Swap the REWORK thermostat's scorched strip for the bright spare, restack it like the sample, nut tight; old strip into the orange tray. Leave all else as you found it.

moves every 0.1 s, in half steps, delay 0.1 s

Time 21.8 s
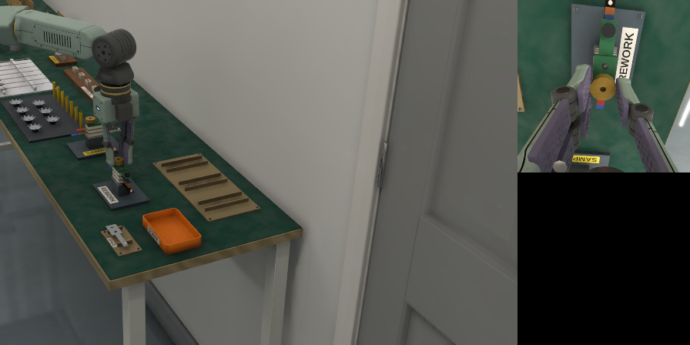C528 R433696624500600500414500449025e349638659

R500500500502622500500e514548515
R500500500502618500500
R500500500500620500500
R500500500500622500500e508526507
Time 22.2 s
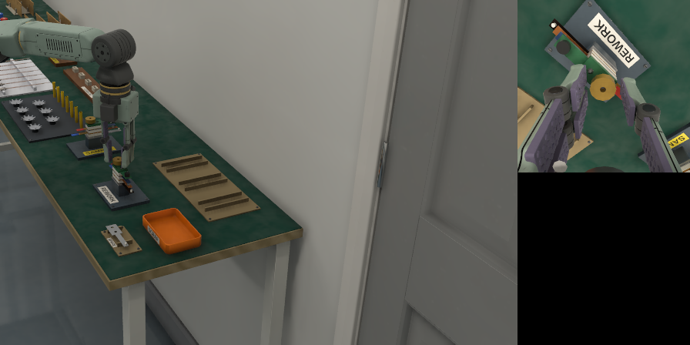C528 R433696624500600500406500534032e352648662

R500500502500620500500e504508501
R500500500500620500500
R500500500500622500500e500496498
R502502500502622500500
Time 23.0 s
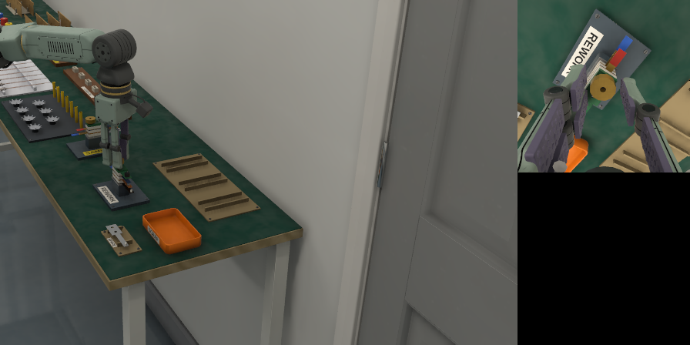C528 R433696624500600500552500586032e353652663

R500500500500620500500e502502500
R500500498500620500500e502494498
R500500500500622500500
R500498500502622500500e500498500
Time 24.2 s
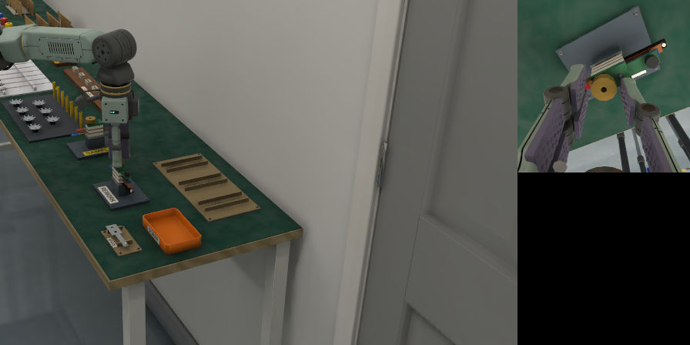C528 R433696624500600500487500401032e354655664

R500500500502528500500
hold
hold
R500500500500450500486
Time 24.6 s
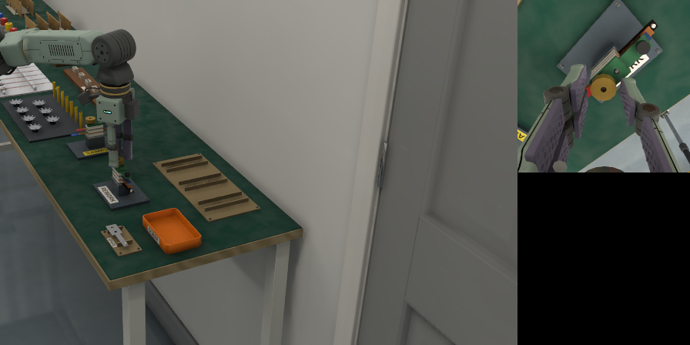C528 R433696624501600500475500403032e354656664

R500500500500402500500e490464492
R500500500498380500500
R502498500498380500500
R500498500500376500500
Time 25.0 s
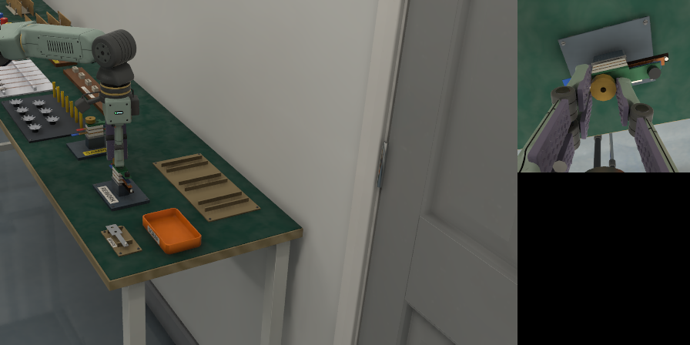C528 R433696624500600500540500408023e353650663

R500498500500378500492
R500498500500378500500e492476493
R500498500500378500500e497484495
R500496500500380500504e500502502
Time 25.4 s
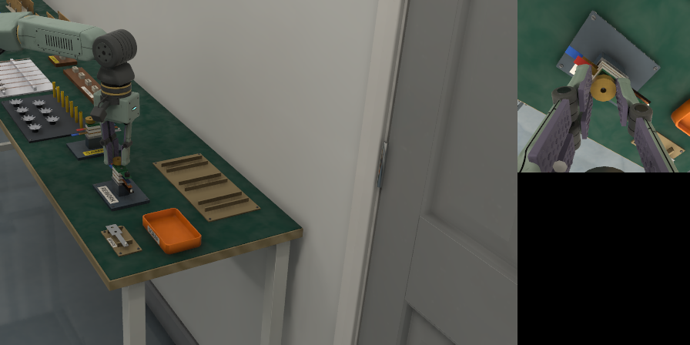C528 R433696624500600500599500483022e350642660

R500496500500378500500e498494498
R500496500500380500500e500504502
R500496500500378500500
R500496500500378498500e500506502
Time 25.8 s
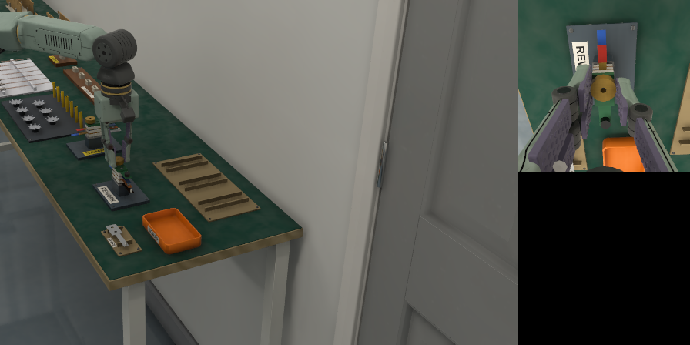C528 R433696624500600500582500557022e351643660

R500496500500378498500
R500496500500376500500e500504502
R500496500500378500500e500494498
R500494500500378500500e500504502
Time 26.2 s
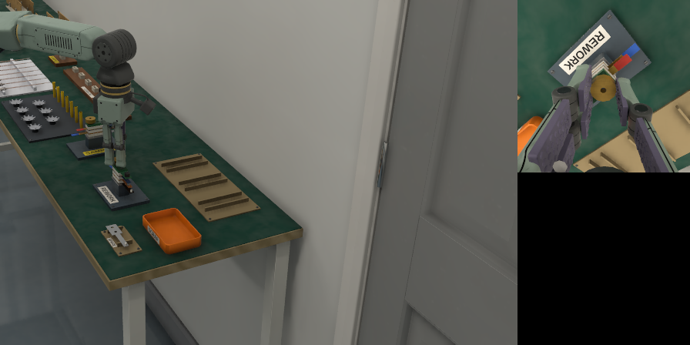C528 R433696624500600500508500600022e350642660

R500494500500378498500e497492497
R500494500500380498500e498500500
R500494500500380500500e497490497
R500494500500380500500e500500500
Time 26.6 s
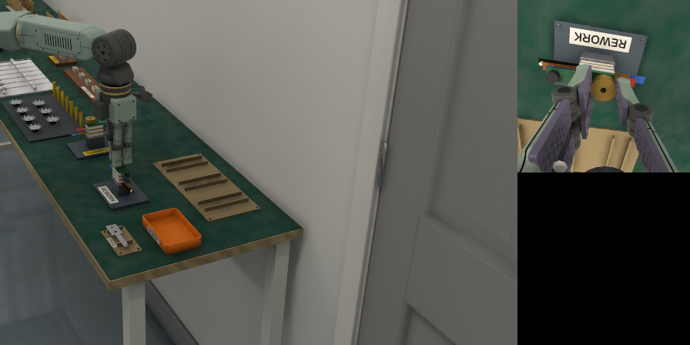C528 R433696624500600500421500561022e350642660

R500494500500380500500e500500500
R500494500500380500500e500504502
R500494500500378500500
R500492500502378500500e497488497
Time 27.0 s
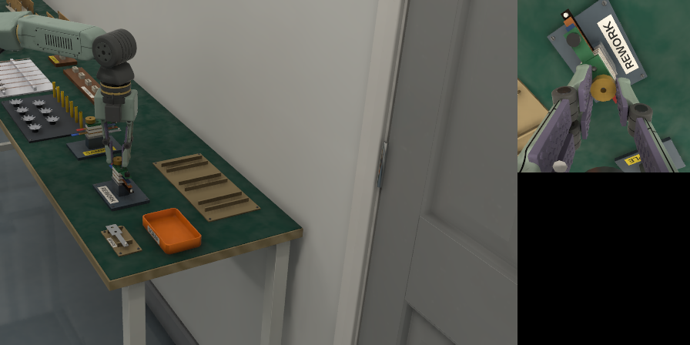C528 R433696624500600499403500478022e350641660

R500492500502388500500e499492496
R500492500500430500500e499492496
R500492500500472500500e498494498
Re500496500
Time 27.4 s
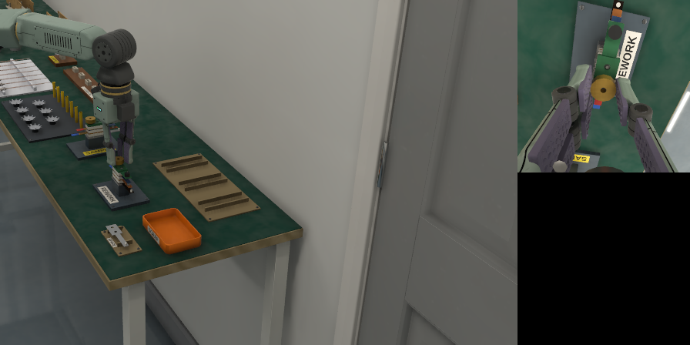C528 R433696624500600500428500431022e350641660

hold
R500500500500500500500
hold
hold
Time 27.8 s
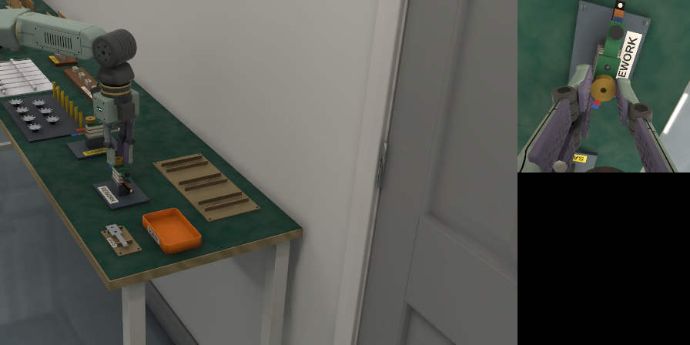C528 R433696624500600500428500431022e350641660

hold
R498496500500550500510
R498494500500598500500
R498494502500618500500e511546514
R500500500500622500500
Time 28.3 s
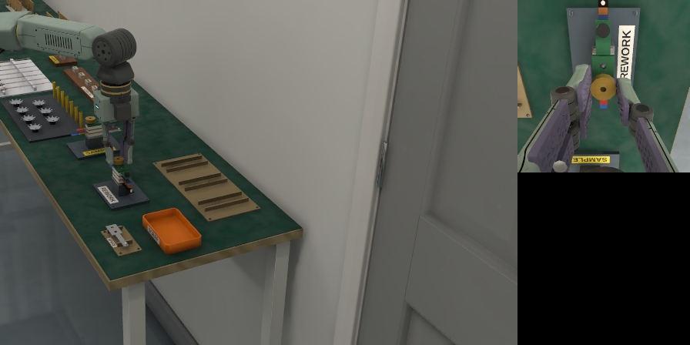C528 R433695624500600500405500469030e351646662

R502502500502620500500
R500500500502624500500e505514503
R500500500500624500500e502508502
R500502500500622500500e500498500
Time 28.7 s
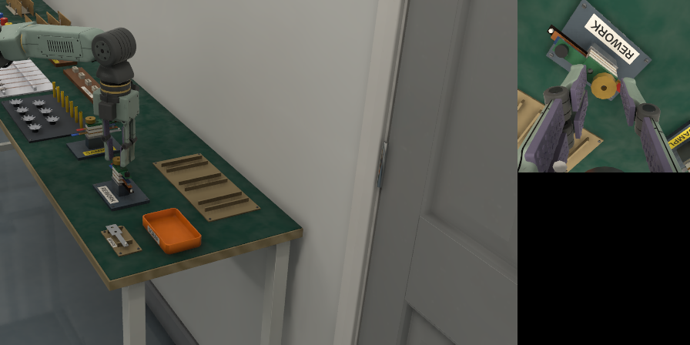C528 R433695624500600500416500554032e353651663

R500502502500622500500e500500500
R500500502502622500500e498492498
R500500500500620500500e498500500
R500500500500622500500e504502499
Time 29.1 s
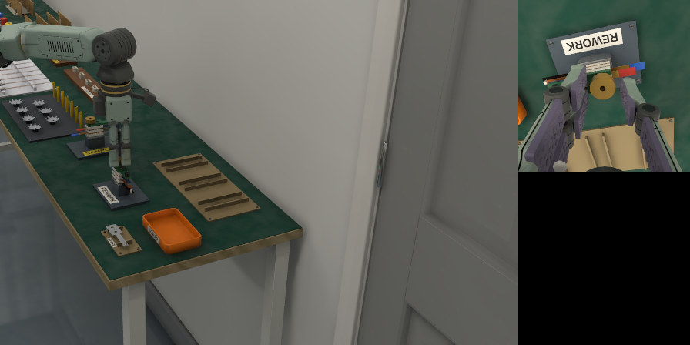C528 R433696624500600500477500597032e353651663

R500502500500620500500e502496498
R500500500502620500500
R500500500502622500500e500498500
R502502500500622500500
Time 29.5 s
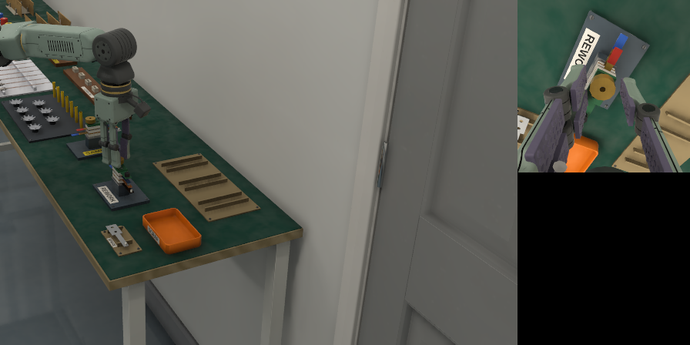C528 R433696624500600500569500572032e353652663

R500500498500622500500e500494498
R500500498500622500500e500496498
R500500500500620500500e500500500
R500500500500620500500e502500500
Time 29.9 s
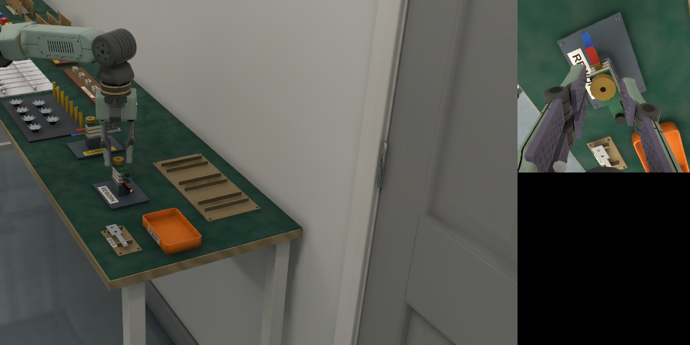C528 R433696624501600500600499491032e353652663

R500500500502620500500e504502499
R500500498502620500500e500494498
R500502498500622500500
R498500500500624502500e500498500
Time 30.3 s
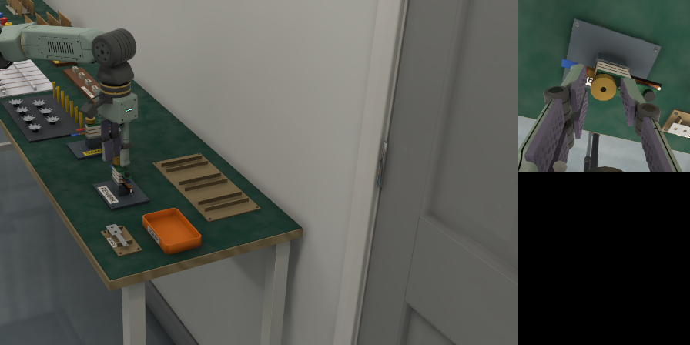C528 R433696624501600500557500418032e353652663

R500502500500620502500e500498500
R500500500500612500500
R500500500500572500500
R500500500500528500500
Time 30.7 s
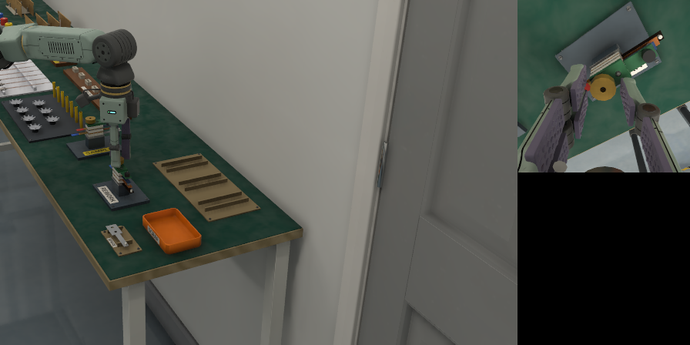C528 R433696624500600500478500402032e354654663

R500500500
hold
R500500502500492500486
R500500500500450500500
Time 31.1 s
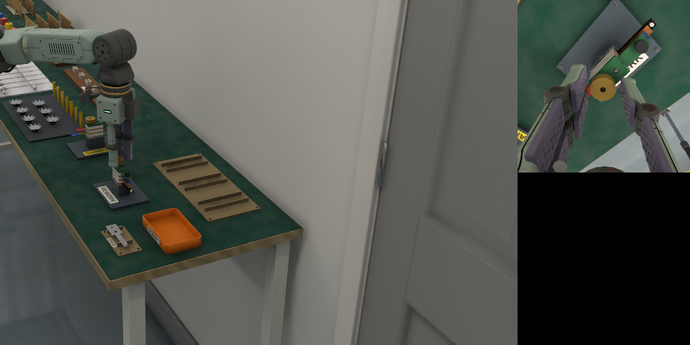C528 R433696624500600500473500404032e354654663

R500500500500406500500
R500500500500384500500
R500498500500382500492
R500498500500378500500e486450485
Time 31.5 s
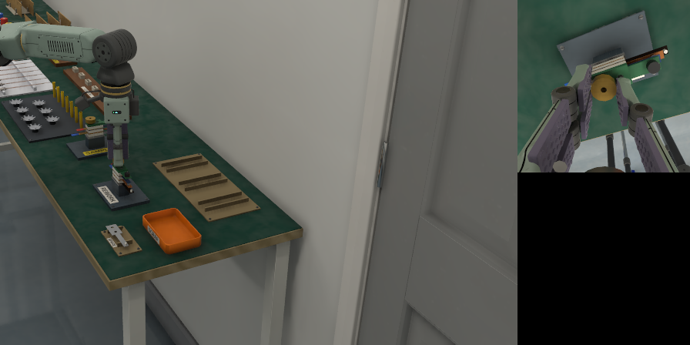C528 R433696624500600500539500408023e352647662

R502498500500376500500e489456486
R502498500500378500500e497484495
R502498500500380500504e501508504
R502498500500378500500e500504502
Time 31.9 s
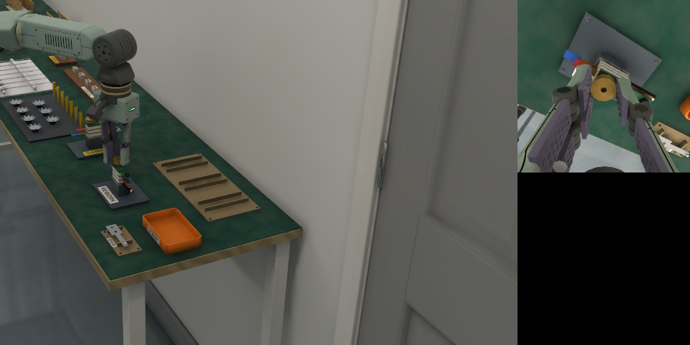C528 R433696624500600500596500471022e351643660

R500496502500376500500e500500500
R500496502500378498500e498496498
R500496502500380500500e500500500
R500496502500378500500e500496498
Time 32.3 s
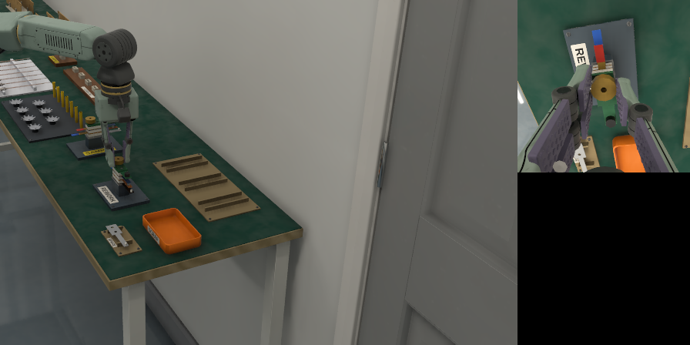C528 R433696624500600500583500556023e350643660

R500496502500378500500e500500500
R500496502502378500500e498498500
R500496502502378500500e500498500
R500496502500376500500e498494498
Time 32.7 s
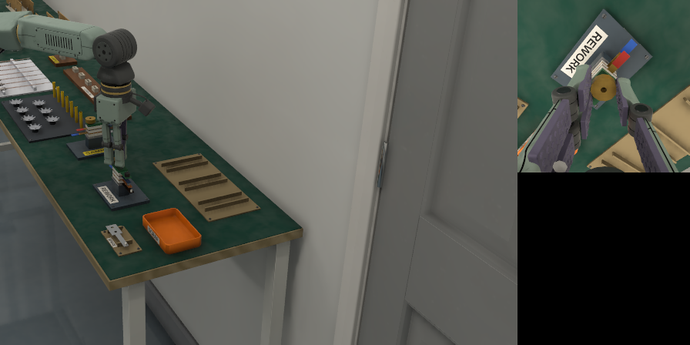C528 R433696624500600500509500600023e350643660

R500494502500378500500e500504502
R500494502500376500500e498496498
R500494500502380500500e502500500
R498494500502378500500e497490497
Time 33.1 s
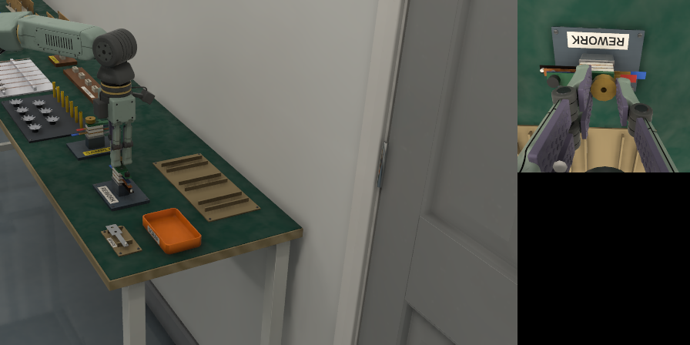C528 R433696624500600499428500569023e350643660

R498494500500380500500e500500500
R500498500500380500500e498496498
R500500500500380500500e502500500
R500498500500376500500e499490496
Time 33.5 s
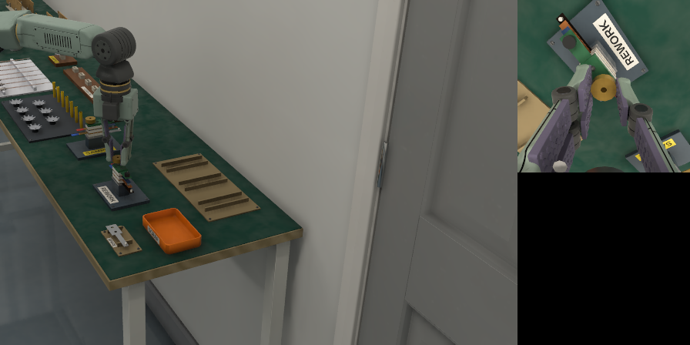C528 R433695624500600500401500489023e350642660

R500498500500386500500
R500500500500426500500
hold
hold
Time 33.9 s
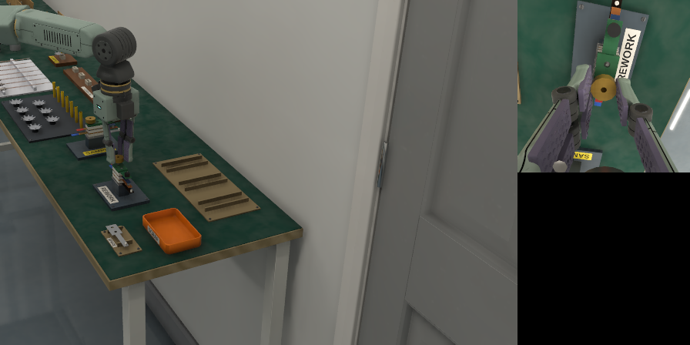C528 R433695624500600501427500432023e349638659

hold
R500492500
R500484502
R500478510
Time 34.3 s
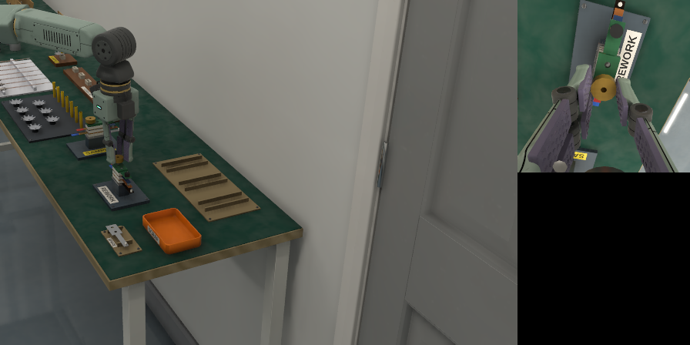C528 R433694624500600500428500431023e349637658

R499480523500502500500
R499492549500506500500
R498508576500510500500e481528515
R498532593500510500500
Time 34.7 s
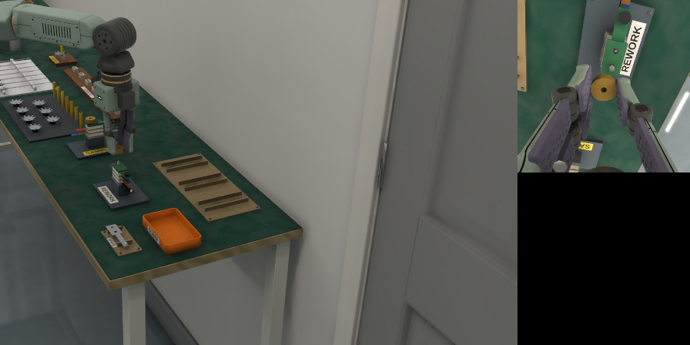C528 R433691631500600500426500433023e346639659

R498552593500510500500
R498566574502508500500
R498574556502506500500
R501570533502504500500
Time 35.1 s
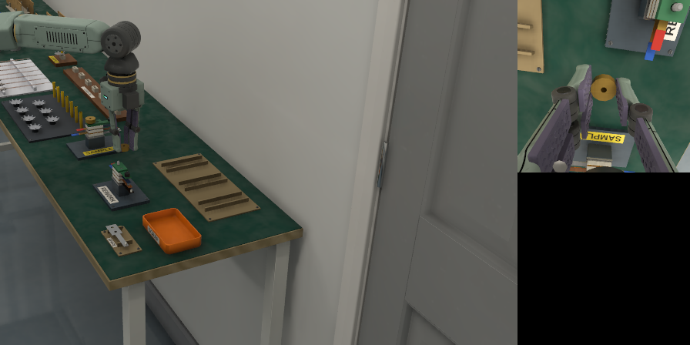C528 R432701647500600500422500437023e343646662

R501562514
R500544502
R500526498
R500512500
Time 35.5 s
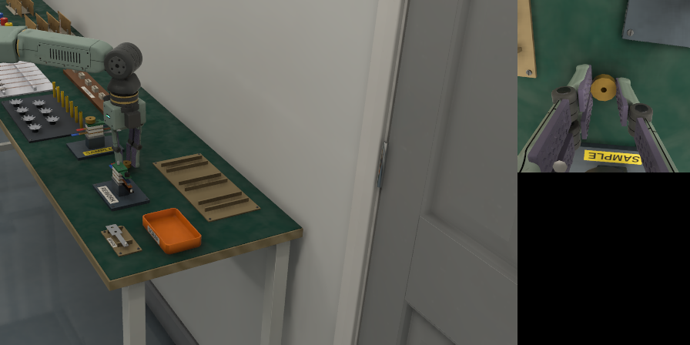C528 R432714652500600500421500439023e343652664

hold
R500500500
hold
R500500500500500500511
hold
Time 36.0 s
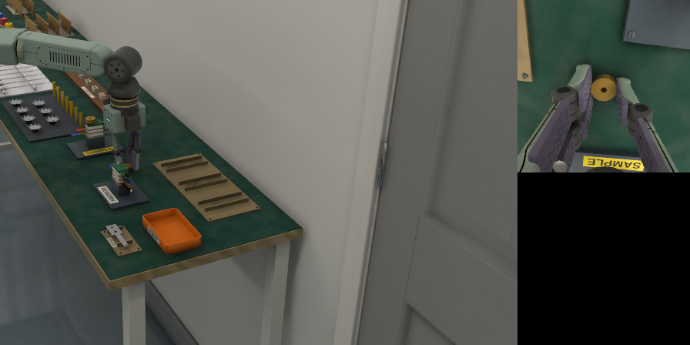C528 R432715652500600500421500439023e343653664

hold
hold
R500496500
R500480500
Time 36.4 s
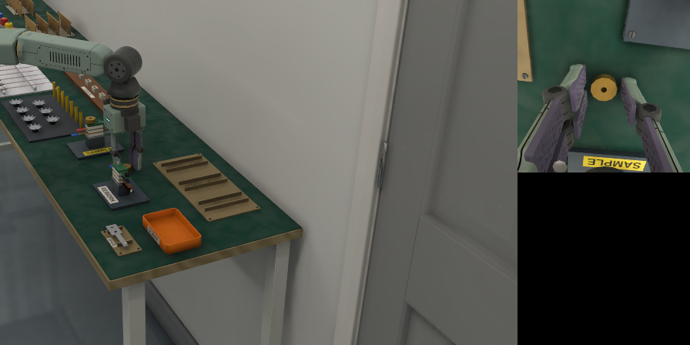C528 R432715652500600500421500439034e343653664

R500460498
R501440487500502500500
R501430475500504500500e506470490
R504428452500506500500e512470489
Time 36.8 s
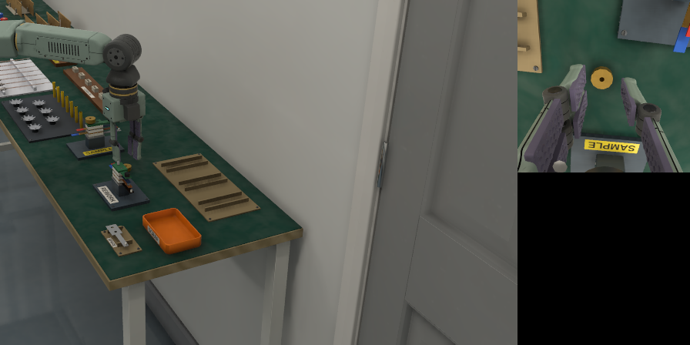C528 R432703649500600500420500440034e343647663

R503436432500508500500
R506450415498510500500
R505468411498510502500
R506488415500510500500
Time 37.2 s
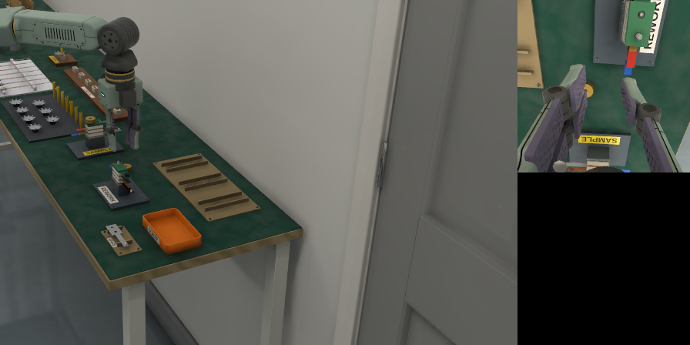C528 R433693635500600500417500444034e346642661

R505506429500508500500
R503524456
R502538479
R501546494
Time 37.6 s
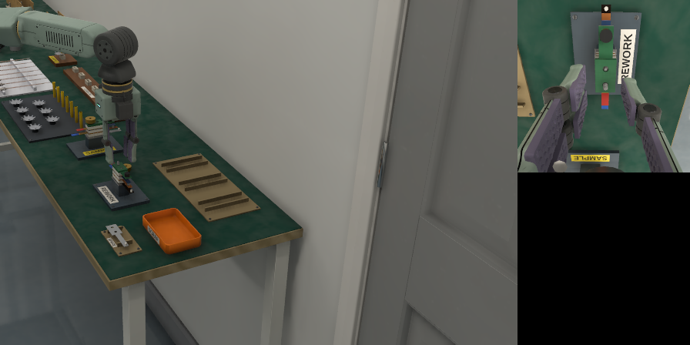C528 R434697622500600500415500448034e352641659

R500544498e504526509
R500536500
R500524500
R500514500
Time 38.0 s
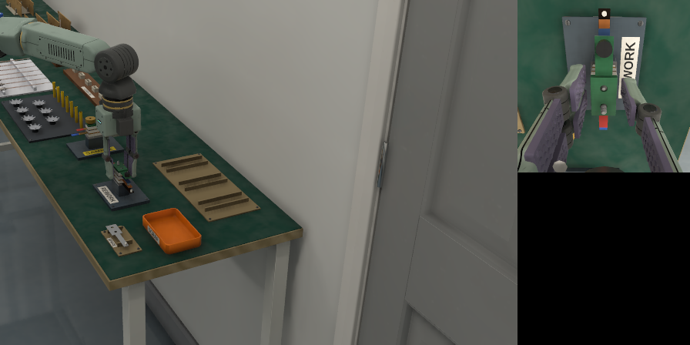C528 R434704622500600500415500448034e352645661

hold
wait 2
R500498500500500500483
hold
hold
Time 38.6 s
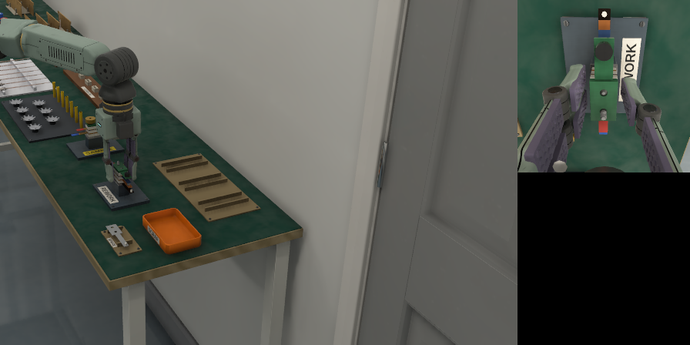C528 R434705622500600500415500448032e352645661

hold
hold
hold
R500500500500500500492
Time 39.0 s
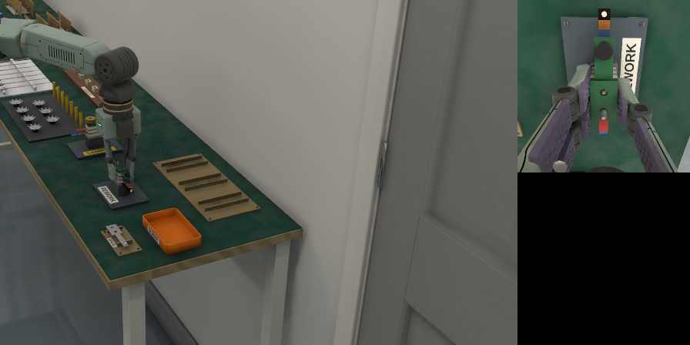C528 R434705622500600500415500448022e352645661

hold
R500494500
R500484500
R500476500
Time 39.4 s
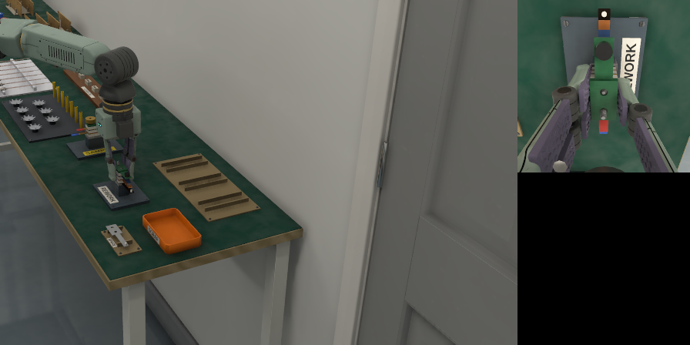C528 R434704622500600500415500448022e352644661

R500472500
R500468502
R500466502
R500470500
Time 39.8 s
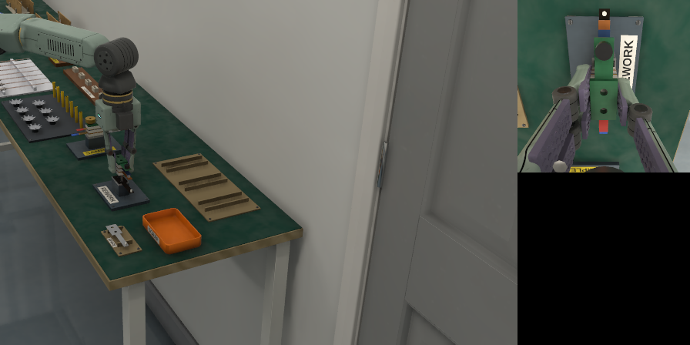C528 R434699622500600500415500448022e352642660

R500474500
R500482500
R500492500
hold
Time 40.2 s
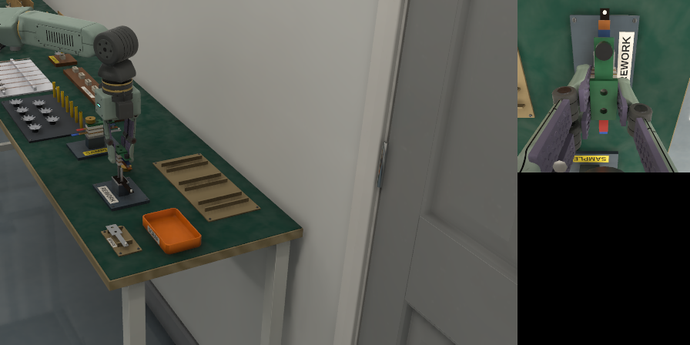C528 R434693622500600500415500448022e352640659

hold
R518498508
R539498518
R557506526
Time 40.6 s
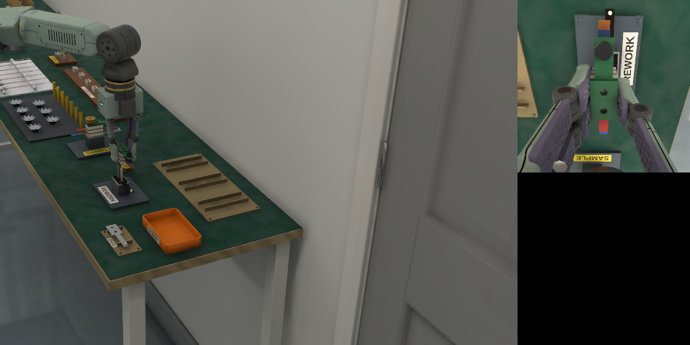C528 R438693624500600500415500448022e355640658

R566520530
R566542528
R555560525e542540503
R536568517
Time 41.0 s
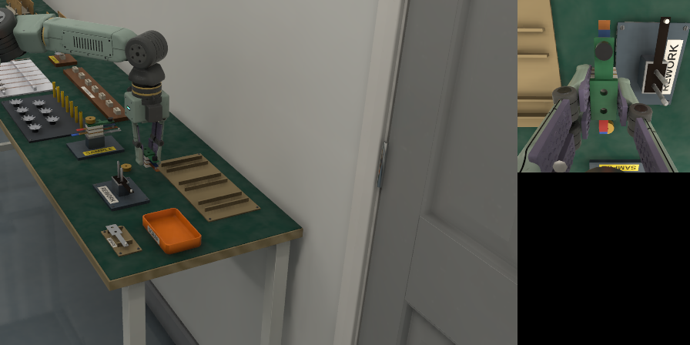C528 R451701630499600500415499448022e365645658

R518566508
R507554503
R502542502
R500528500
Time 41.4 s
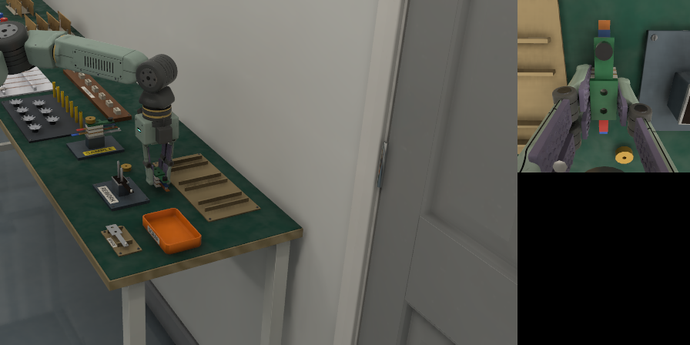C528 R454713631500600500415500448022e367651659

R500518500
hold
R500502500
hold
hold
R500500500
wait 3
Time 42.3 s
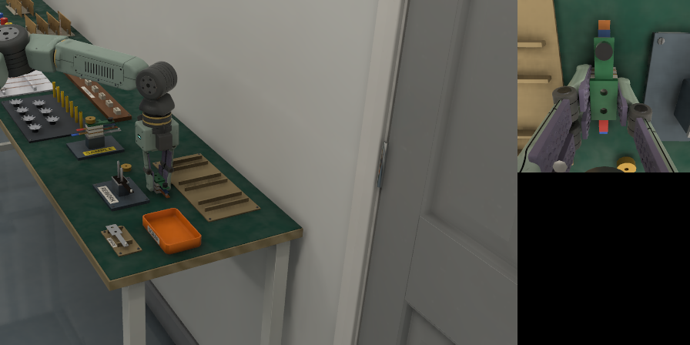C528 R454715631500600500415500448022e368652659

R500500500500500500510
R500500500500500500508
hold
hold
R500496500
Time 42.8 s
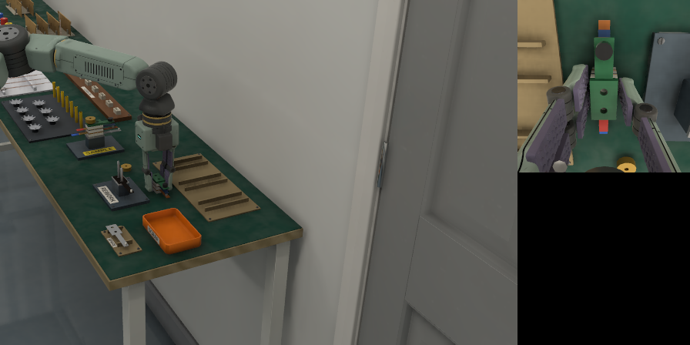C528 R454715631500600500415500448030e368652659

R500484500
R500470500
R500456500
R499450496
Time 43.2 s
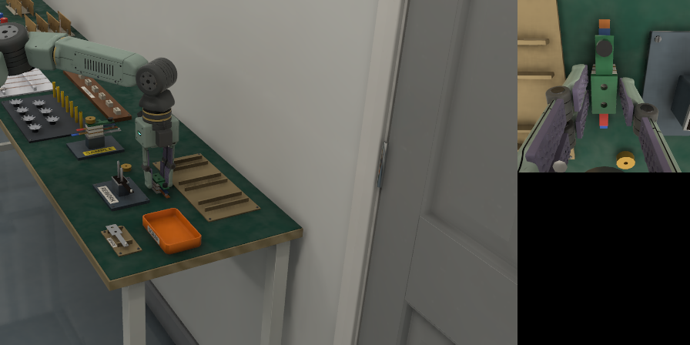C528 R454711631500600500415500448030e367649658

R497452488
R494456475
R490468453
R478476437
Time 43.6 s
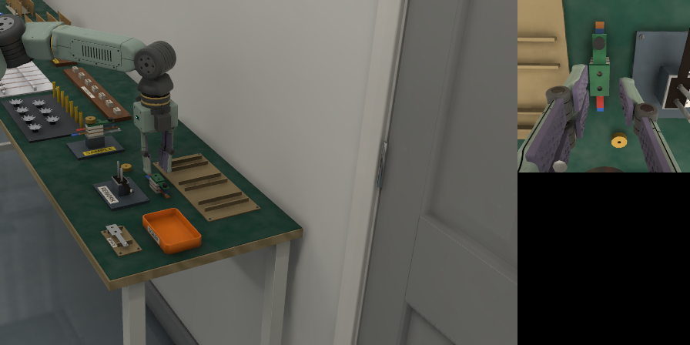C528 R453701627500600500415500448030e367644657

R461486435
R451494445
R453504461
R459516474e481506508
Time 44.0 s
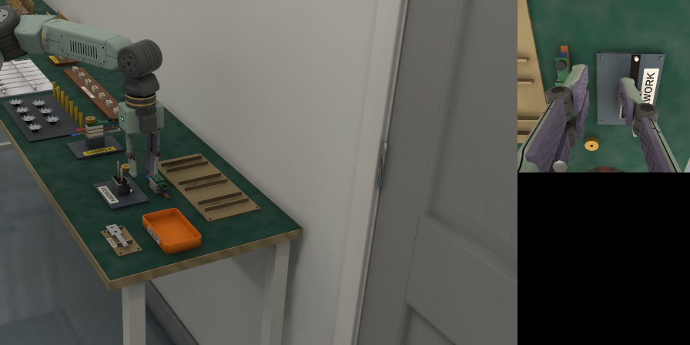C528 R445699615501600501415501448030e363640656

R477530487
R490536494
R498532498
R498520500
